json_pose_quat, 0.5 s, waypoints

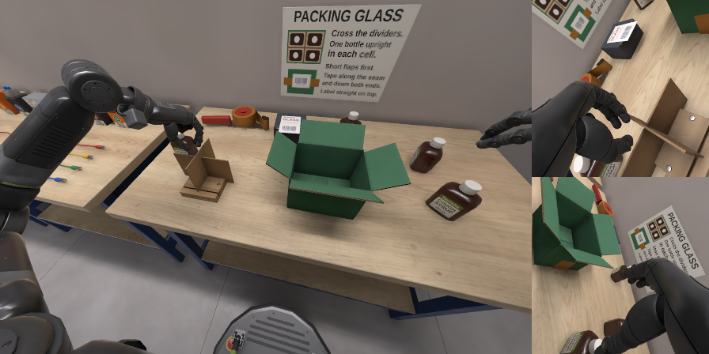R 424 -317 251, 34 -2 -94, 59 78 20, 96, tips 15 -12 123, 21 106 124, 4 106 125, -13 107 122, -28 104 102. L 490 327 145, 8 4 -100, -84 54 -5, 15, tips 15 -32 124, 24 -62 125, 6 -62 125, -10 -40 66, -22 -39 58. Base. Head 13 40. Camera 150 20 450, 64 18 -75, 23 -97 -4
{"right": {"position": [0.424, -0.317, 0.251], "rotation": [0.166, 0.328, 0.929, 0.050], "gripper": 0.096, "thumb": [0.015, -0.012, 0.123], "index": [0.021, 0.106, 0.124], "middle": [0.004, 0.106, 0.125], "ring": [-0.013, 0.107, 0.122], "little": [-0.028, 0.104, 0.102]}, "left": {"position": [0.490, 0.327, 0.145], "rotation": [0.046, -0.479, 0.877, -0.003], "gripper": 0.015, "thumb": [0.015, -0.032, 0.124], "index": [0.024, -0.062, 0.125], "middle": [0.006, -0.062, 0.125], "ring": [-0.010, -0.040, 0.066], "little": [-0.022, -0.039, 0.058]}, "base": [0.000, 0.000, 0.000], "head": [0.233, 0.697]}

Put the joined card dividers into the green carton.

{"right": {"position": [0.425, -0.317, 0.251]}, "left": {"position": [0.483, 0.336, 0.145], "rotation": [0.013, -0.702, 0.712, 0.010], "gripper": 0.016, "middle": [0.006, -0.061, 0.125], "ring": [-0.010, -0.041, 0.066], "little": [-0.021, -0.039, 0.059]}, "head": [0.219, 0.689]}
